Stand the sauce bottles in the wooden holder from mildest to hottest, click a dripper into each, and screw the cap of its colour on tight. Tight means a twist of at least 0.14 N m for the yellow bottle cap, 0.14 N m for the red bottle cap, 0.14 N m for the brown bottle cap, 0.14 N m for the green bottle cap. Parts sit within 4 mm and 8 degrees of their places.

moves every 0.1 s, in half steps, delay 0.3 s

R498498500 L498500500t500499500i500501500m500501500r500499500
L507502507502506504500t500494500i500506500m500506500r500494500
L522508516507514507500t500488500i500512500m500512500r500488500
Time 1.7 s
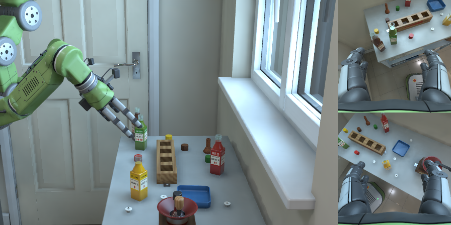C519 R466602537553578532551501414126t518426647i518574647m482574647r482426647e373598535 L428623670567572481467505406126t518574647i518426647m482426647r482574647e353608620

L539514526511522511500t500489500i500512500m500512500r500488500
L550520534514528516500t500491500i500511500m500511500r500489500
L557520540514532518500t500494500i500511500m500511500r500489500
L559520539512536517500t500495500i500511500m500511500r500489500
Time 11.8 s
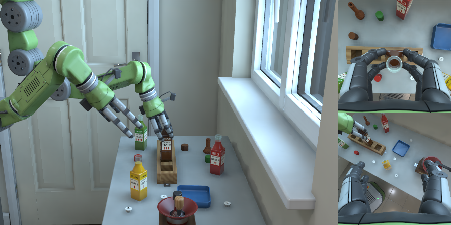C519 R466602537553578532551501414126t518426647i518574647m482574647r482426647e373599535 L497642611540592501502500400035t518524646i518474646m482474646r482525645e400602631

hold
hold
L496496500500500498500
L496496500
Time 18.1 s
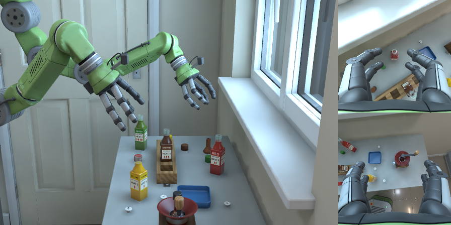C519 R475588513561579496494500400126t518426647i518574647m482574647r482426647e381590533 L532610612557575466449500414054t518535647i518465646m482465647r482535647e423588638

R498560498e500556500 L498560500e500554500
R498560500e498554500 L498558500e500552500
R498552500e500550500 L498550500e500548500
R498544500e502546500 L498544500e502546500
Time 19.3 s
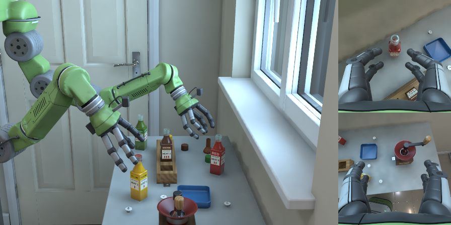C519 R475617513561579496494500400126t518426647i518574647m482574647r482426647e381619533 L532639612557575466449500414054t518535647i518465646m482465647r482535647e423617638

hold
hold
L511518491
L524536483
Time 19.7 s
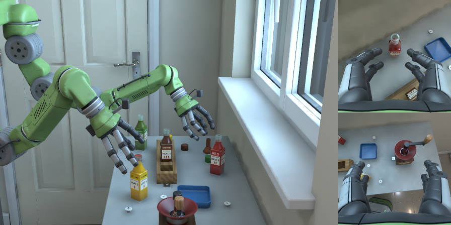C519 R475618513562579496494500400126t518426647i518574647m482574647r482426647e381620533 L532640612557575466449500414054t518535647i518465646m482465647r482535647e423618638

L532544478
L532542480
L530540480
L528536483
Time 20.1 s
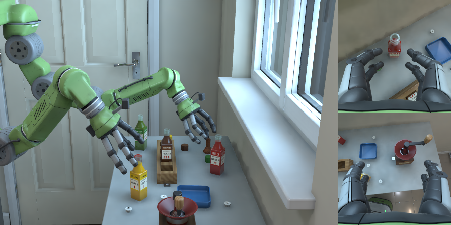C519 R474618513561579496494500400126t518426647i518574647m482574647r482426647e381620533 L534644611556575466448500414054t518535647i518465646m482465647r482535647e425618637

L522530485
L515520488
L505510493
hold
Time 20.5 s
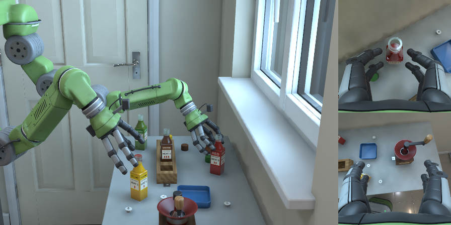C519 R475618513561579496494500400126t518426647i518574647m482574647r482426647e381620533 L541653606556575466448500414054t518535647i518465646m482465647r482535647e429615635

hold
hold
hold
hold
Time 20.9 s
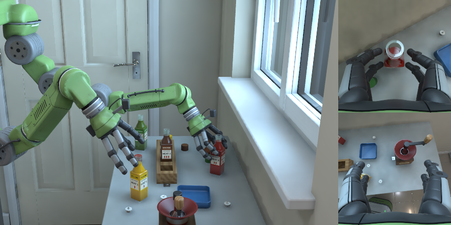C519 R475618513561579496494500400126t518426647i518574647m482574647r482426647e381620533 L544656605556575466449500414054t518535647i518465646m482465647r482535647e431614635

L500496500
hold
hold
hold
Lt500494500i500505500m500506500r500494500
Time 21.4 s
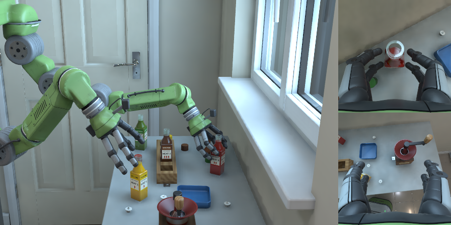C519 R475618513561579496494500400126t518426647i518574647m482574647r482426647e381620533 L544656605557575466449500414054t518535647i518465646m482465647r482535647e431614635

Lt500489500i500511500m500511500r500489500
Lt500495499i500507499m500507499r500493499
Lt500484495i500524493m500524492r500476492
Lt500472488i500539482m500540481r500460481
Lt500464482i500548473m500549471r500451471
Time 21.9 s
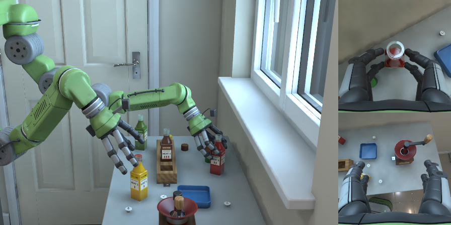C519 R475618513561579496494500400126t518426647i518574647m482574647r482426647e381620533 L544656605557575466449500414041t518527647i518471646m482472647r482528647e431614635

Lm500548472r500452472
hold
Lt500466483
Lr500453473
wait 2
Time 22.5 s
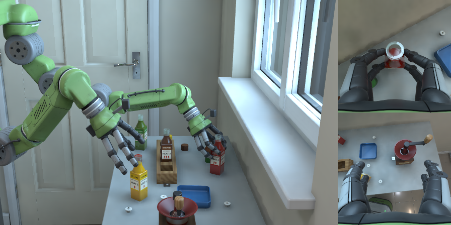C519 R475618513561579496494500400126t518426647i518574647m482574647r482426647e381620533 L544656605557575466449500414035t518525645i518474645m482474646r482525646e431614635

hold
L496494500
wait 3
L496482500
L496466500
L498448500
L496442500
L498458500
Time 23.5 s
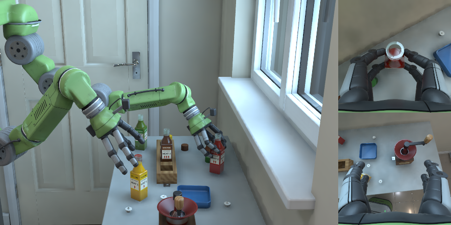C519 R475618513561579496494500400126t518426647i518574647m482574647r482426647e381620533 L544654605557575466449500414035t518525645i518474645m482474646r482525646e431614635

hold
L496498500
hold
hold
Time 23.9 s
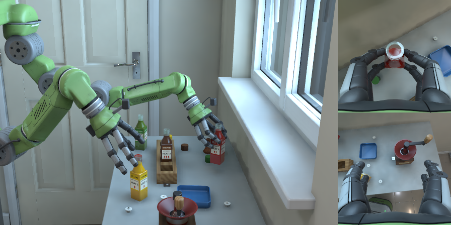C519 R474618513561579496494500400126t518426647i518574647m482574647r482426647e381620533 L544646605557575466449500414035t518525645i518474645m482474646r482525646e432611635

L477492513500512500500
L457486525500526498500
L438484542500540498500
L431484550500548500500
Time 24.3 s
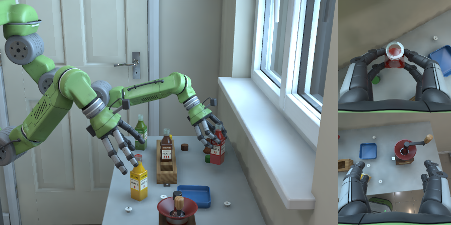C519 R475618513561579496494500400126t518426647i518574647m482574647r482426647e381620533 L543646605556575466448500415035t518525645i518474645m482474646r482525646e432611635

L434486556500552502500
L438486556500554502500
L438486556498556500500
L432484552498554500500
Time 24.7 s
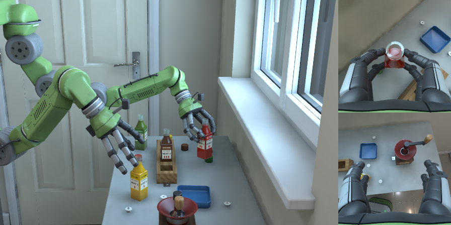C519 R474618514561579496494500400126t518426647i518574647m482574647r482426647e381620533 L531643613545575451426501433035t518525645i518474645m482474646r482525646e427615642

L419484550500552502500
L406484543500550502500e491492527
L406488535500544502500
L418492526500534500500
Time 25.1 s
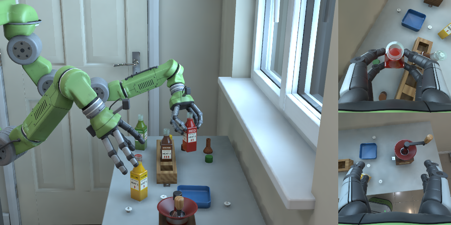C519 R475618514561579496494500400126t518426647i518574647m482574647r482426647e381620533 L517641624524575438406501465035t518525645i518474645m482474646r482525646e427612651

L443504515500522502500
L468512506500512502500
L486510502500506502500
hold
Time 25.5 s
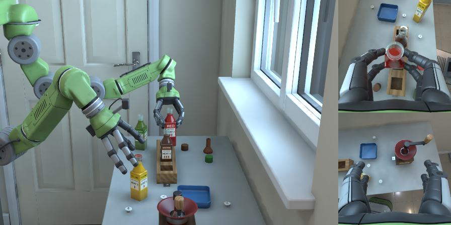C519 R474618514561579496494500400126t518426647i518574647m482574647r482426647e381620533 L499639631507575434400502491035t518525645i518474645m482474646r482525646e423612655

hold
hold
hold
hold
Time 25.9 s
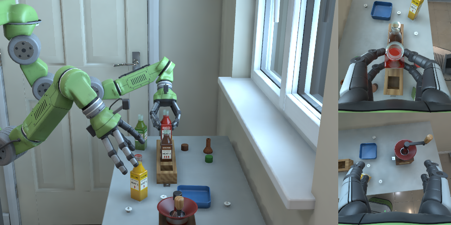C519 R475618514561579496494500400126t518426647i518574647m482574647r482426647e381620533 L497641631504575434400501495035t518525645i518474645m482474646r482525646e421613655

L498498498
hold
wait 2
L496506498500502500500
L496518497
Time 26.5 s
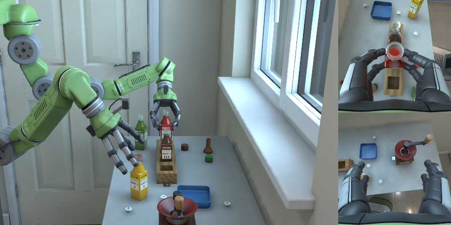C519 R475618514561579496494500400126t518426647i518574647m482574647r482426647e381620533 L497641631504575434400500495035t518525645i518474645m482474646r482525646e421613655

L498522496500502500500
L498518496
L498522498
L496528500
L496528498
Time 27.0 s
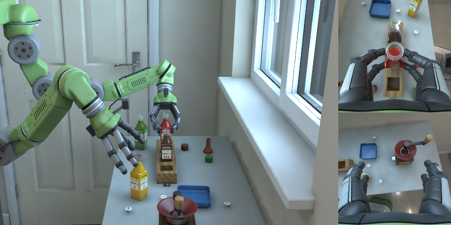C519 R475618514561579496494500400126t518426647i518574647m482574647r482426647e381620533 L497644631503575434400500496035t518525645i518474645m482474646r482525646e421614655

L496524500
L498512498
hold
hold
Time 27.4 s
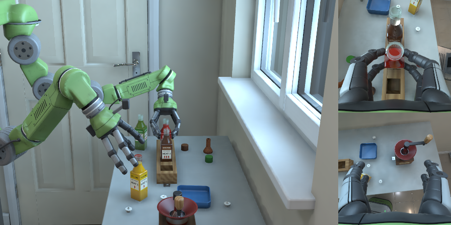C519 R475618514561579496494500400126t518426647i518574647m482574647r482426647e381620533 L497651631502575434400500497035t518525645i518474645m482474646r482525646e421617655

hold
L496498498t500474489i500538482m500539481r500462482
Lt500491497i500514496m500514496r500486496
Lt500501500i500500501m500500501r500500501
L498496500t500501500i500499500m500499500r500501500
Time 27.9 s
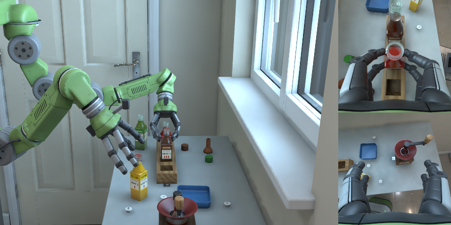C519 R475618514561579496494500400126t518426647i518574647m482574647r482426647e381620533 L497653631502575434400500496035t518525645i518474645m482474646r482525646e420618655

Lt500501500i500499500m500499500r500501500
Lt500501499i500498499m500499499r500501499
Lt500501500
Lt500501500m500499500r500501500
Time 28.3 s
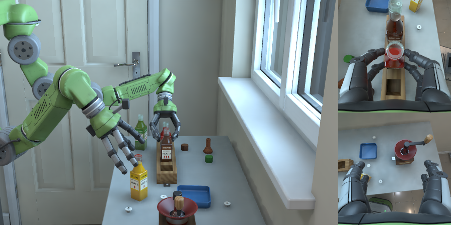C519 R475618514561579496494500400126t518426647i518574647m482574647r482426647e381620533 L497653631503575434400500496040t518527646i518472646m482472647r482528646e420618655

Li500500501
Li500501500
Li500500501m500499500r500501500
Lt500501500i500499500m500498500r500502500
Lt500502501
L498494498t500504501i500497500m500497500r500504500
L496472502500494500500t500505501i500495501m500496501r500504501
L497444508502488500500
L495418513504482500500
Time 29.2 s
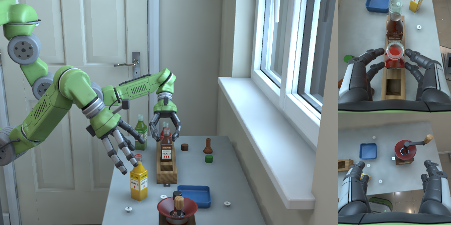C519 R475618514561579496494500400126t518426647i518574647m482574647r482426647e381620533 L497653631503575434400500496045t518530646i518470646m482469646r482531646e420618655

L494402515506476501500i500499500m500499500r500501500e494472503
L484402520508470503500
L473414523508464503500
L453452528509458505500
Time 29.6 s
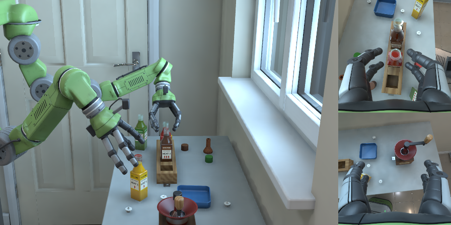C519 R475618514561579496494500400126t518426647i518574647m482574647r482426647e381620533 L497640633509576436401501486053t518534647i518465647m482466647r482534647e419615655

L435486532511452505500
L428504537511450507500
L428508539511450509500
L433508542509450511500
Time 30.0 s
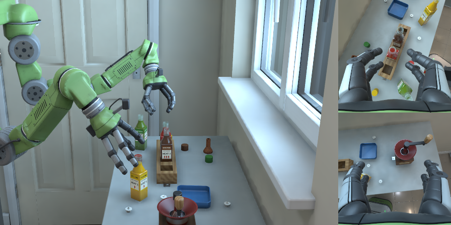C519 R475618514561579496494500400126t518426647i518574647m482574647r482426647e381620533 L490626639524581446409500459054t518534647i518465647m482465647r482535647e411612655

L435510544509448511500e434518486
L437514546507448511500e440518485
Re502500500 L439520549507448511500e448518486
Re500496500 L449524548508452513500e458516489
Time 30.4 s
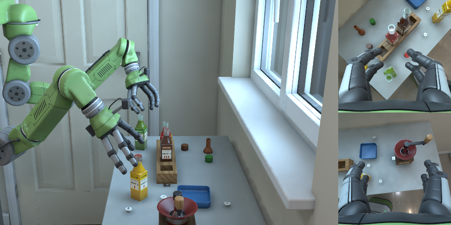C519 R474618513561579496494500400126t518426647i518574647m482574647r482426647e381620533 L476628648537585464430500428054t518534647i518465647m482465647r482535647e394617651

L461530543505458511500
L474530533503468510500
L483524522503480506500
L491514509502490504500
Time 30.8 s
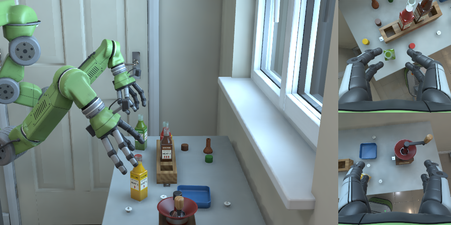C519 R474618513561579496494500400126t518426647i518574647m482574647r482426647e381620533 L465632658541590482460500408054t518534647i518465647m482465647r482535647e382621648

hold
L498498500
hold
L500502500
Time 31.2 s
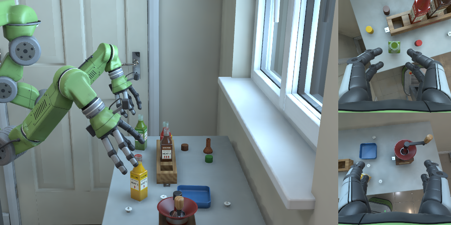C519 R475618513561579496494500400126t518426647i518574647m482574647r482426647e381620533 L462636662539591489473500404054t518534647i518465647m482465647r482535647e379624647

L506522497500498500500
L514542496
L520552496500498500500
L522552495
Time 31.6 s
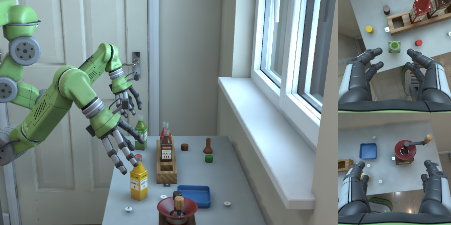C519 R474618513561579496494500400126t518426647i518574647m482574647r482426647e381620533 L462637662539591489473500404054t518534647i518465647m482465647r482535647e379624647

L519550494
L517548494
L513538494
L510526497
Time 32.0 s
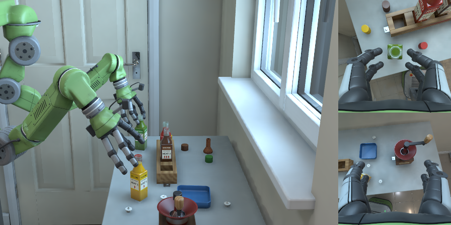C519 R475618513561579496494500400126t518426647i518574647m482574647r482426647e381620533 L467648661539592489474500404054t518534647i518465647m482465647r482535647e380629647

L504512498
hold
hold
L498498500
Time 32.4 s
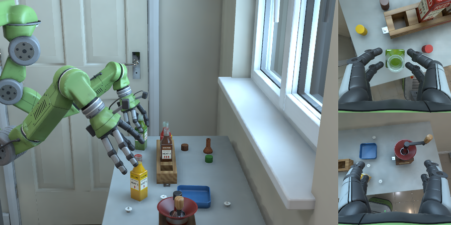C519 R475618513561579496494500400126t518426647i518574647m482574647r482426647e381620533 L470655660539592489474500404054t518534647i518465647m482465647r482535647e380633647

hold
hold
L500500500
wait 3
Lt500494500i500506500m500506500r500494500
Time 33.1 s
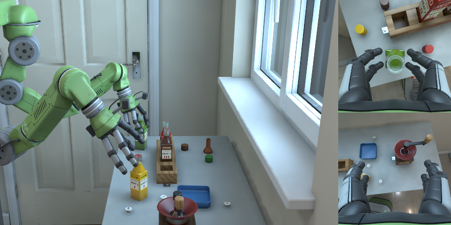C519 R475618513561579496494500400126t518426647i518574647m482574647r482426647e381620533 L470655660539591489474500403054t518534647i518465647m482465647r482535647e380633646

Lt500489500i500512500m500511500r500489500
Lt500491498i500514497m500514497r500486497
Lt500499500i500501500m500502500r500498500
Lt500492498i500511497m500511497r500489497
Lt501477493i500530489m500530489r500469489
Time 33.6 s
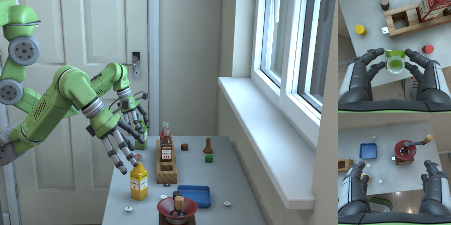C519 R475618513561579496494500400126t518426647i518574647m482574647r482426647e381620533 L470656660539591489474500404040t518528647i518472647m482472647r482528647e380633646

Lt501465484i500546475m500546475r500453475
Lt500463481i500549470m500549470r500451470
Lt500466483i500548473m500547473r500453473
Lt500468485i500546475m500545475r500455476
Lt500469485i500545476m500545476r500457477
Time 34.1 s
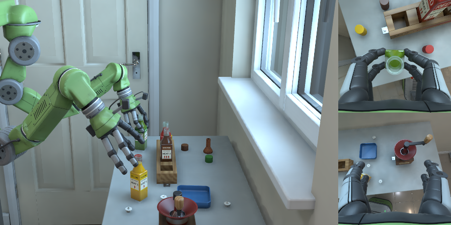C519 R475618513561579496494500400126t518426647i518574647m482574647r482426647e381620533 L470656660539591489474500404036t519525646i518474646m482474646r482526646e380633646

Lm500544476
Lt500469486i500544477r500457478
Lm500544477
hold
L498496500
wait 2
L498482500t500470486m500543477r500458478
L496466500
L496450500e515482504
L496446498e519482506
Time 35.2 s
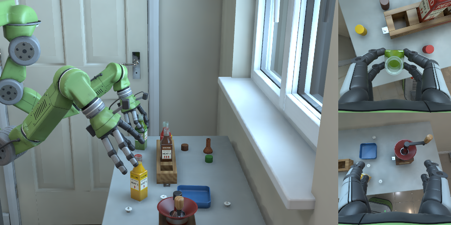C519 R475618514561579496494500400126t518426647i518574647m482574647r482426647e381620533 L470656660539592489474500404035t518525646i518474646m482474646r482525646e380633647

L498460498
L500482500
hold
hold
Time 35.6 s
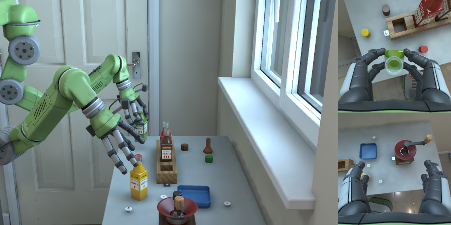C519 R475618513561579496494500400126t518426647i518574647m482574647r482426647e381620533 L470646660539591490474500403035t518525646i518474646m482474646r482525646e382630647

hold
hold
L517482492500506500500
L543466485500516500500
L570454478500524500500
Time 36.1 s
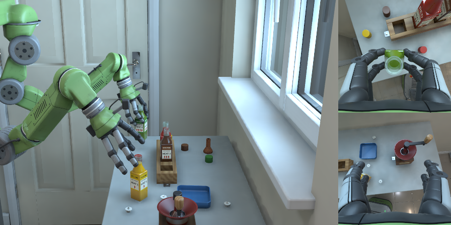C519 R475618514561579496494500400126t518426647i518574647m482574647r482426647e381620533 L470645660539591489474500404035t518525646i518474646m482474646r482525646e383629648

L585450472500528500500
L593446469500530498500
L594446465500530498500
Re502498500 L592452459500530498500e597450503
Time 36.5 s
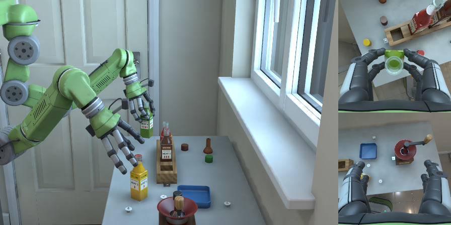C519 R474618513562579496494500400126t518426647i518574647m482574647r482426647e381620533 L479640657537592486464500407035t518525646i518474646m482474646r482525646e393624649

L588456447500532496500
L581464434500532496500
L575474423500532496500
L566486412500532496500
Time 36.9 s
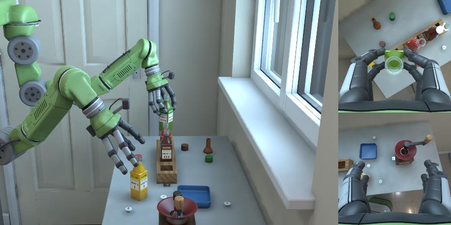C519 R475618514562579496494500400126t518426647i518574647m482574647r482426647e381620533 L499631650532592478445499417035t518525646i518474646m482474646r482525646e413612651

L559492404500532496500
L551498401502532498500
L542500396502532498500
L516504395500536496500
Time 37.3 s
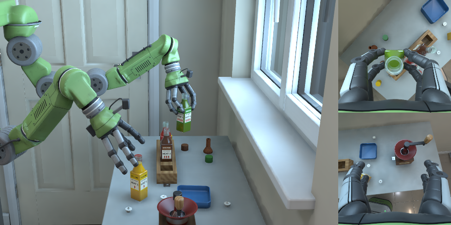C519 R475618514561579496494500400126t518426647i518574647m482574647r482426647e381620533 L516626634527592470427499432035t518525646i518474646m482474646r482525646e429601647

L484506397498540496500
L443506414500540498500
L414504434500536498500
L400508452500534498500
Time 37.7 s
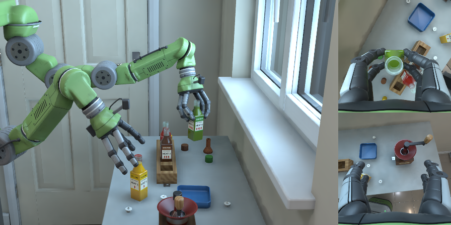C519 R475618513561579496494500400126t518426647i518574647m482574647r482426647e381620533 L524627613519592465412499452035t518525646i518474646m482474646r482525646e439592639

L399516462498532500500
L424538473498532502500
L454558483500528504500
L479556492500522504500
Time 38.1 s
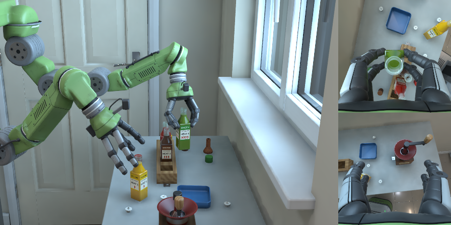C519 R475618513561579496494500400126t518426647i518574647m482574647r482426647e381620533 L509629598510592461403501477035t518525646i518474646m482474646r482525646e431599632

L492540499500514502500
L498518502i501544476m501544476r501458478
hold
hold
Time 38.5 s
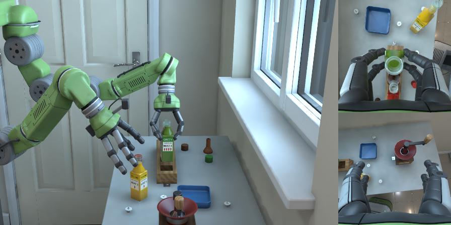C519 R475618513561579496494500400126t518426647i518574647m482574647r482426647e381620533 L498639593501592460400500496035t518525646i518474646m482474646r482525646e425606631

hold
L496506498
L494516497
L494522497
